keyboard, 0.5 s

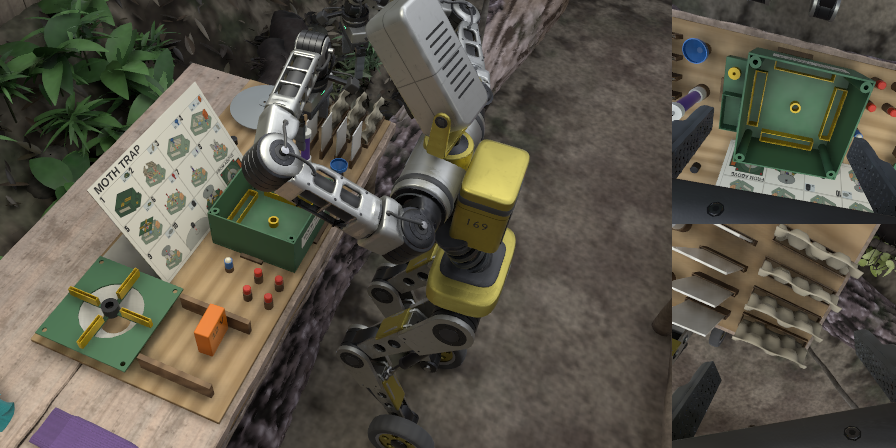R 77 1037 1464, 0 100 0, -27 0 96, 110. L -22 949 1085, 0 100 0, -40 0 -92, 110. Base. Camera 1289, 2 76 65, 100 -3 0

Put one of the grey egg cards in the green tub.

R> d11 f19 s3 q3 x4 L> a15 f14 s24 q3
